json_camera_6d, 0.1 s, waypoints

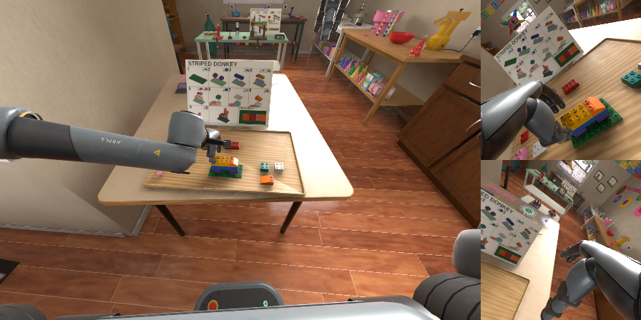R 214 -333 412, 0 68 73, 26 -70 66, 96, tips 17 -13 122, 29 106 123, 6 107 125, -18 107 121. L -91 -18 571, 2 66 75, -8 75 -65, 38, tips 17 -19 123, 26 -74 124, 6 -74 124, -13 -40 66. Base. Camera 1225, 0 -68 -73
{"right": {"position": [0.214, -0.333, 0.412], "rotation": [-0.966, -0.190, 0.177, 0.260, -0.704, 0.662], "gripper": 0.096, "thumb": [0.017, -0.013, 0.122], "index": [0.029, 0.106, 0.123], "middle": [0.006, 0.107, 0.125], "ring": [-0.018, 0.107, 0.121]}, "left": {"position": [-0.091, -0.018, 0.571], "rotation": [0.996, 0.050, -0.071, -0.085, 0.752, -0.654], "gripper": 0.038, "thumb": [0.017, -0.019, 0.123], "index": [0.026, -0.074, 0.124], "middle": [0.006, -0.074, 0.124], "ring": [-0.013, -0.040, 0.066]}, "base": [0.000, 0.000, 0.000]}

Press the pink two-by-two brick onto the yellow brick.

{"right": {"position": [0.213, -0.333, 0.412], "rotation": [-0.966, -0.189, 0.178, 0.260, -0.704, 0.661], "gripper": 0.096, "thumb": [0.017, -0.013, 0.122], "index": [0.029, 0.106, 0.124], "middle": [0.006, 0.107, 0.125], "ring": [-0.018, 0.107, 0.121]}, "left": {"position": [-0.114, -0.025, 0.570], "rotation": [0.996, 0.050, -0.072, -0.085, 0.751, -0.655], "gripper": 0.038, "thumb": [0.016, -0.019, 0.123], "index": [0.026, -0.074, 0.124], "middle": [0.006, -0.074, 0.124], "ring": [-0.013, -0.041, 0.066]}, "base": [0.000, 0.000, 0.000]}
